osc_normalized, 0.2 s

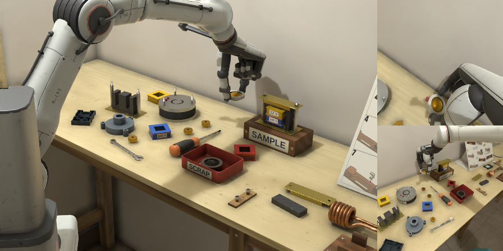R 586 -540 108, 1 -1 -100, 70 -72 2, 31, tips 21 31 176, 22 103 178, 9 64 89, -14 60 80, -31 59 73. Base. Camera -1066 -262 799, 90 -8 -43, -8 -100 1

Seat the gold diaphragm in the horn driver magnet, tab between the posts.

[0.108, 0.224, 0.051, -0.003, -0.004, 0.118, 0.76, 0.000, 0.000, 0.000, 0.000, 0.000, 0.000, 0.000, 0.000, 0.000, 0.000, 0.000, 0.000, 0.000, 0.000, 0.000, 0.000, 0.000, 0.000]
